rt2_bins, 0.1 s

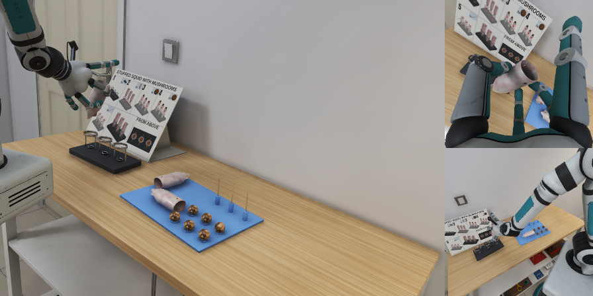R 601 88 1095, 85 -17 -50, -41 -81 -42, 43, tips 0 -33 146, 100 -33 140, 15 21 146, -18 25 145, -89 -29 145. Base. Camera -403 -588 1372, 91 24 -34, 30 -95 11

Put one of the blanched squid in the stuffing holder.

0 128 128 121 128 128 128 210 128 128 128 128 128 128 128 128 128 128 128 128 128 128 128 128 128 128
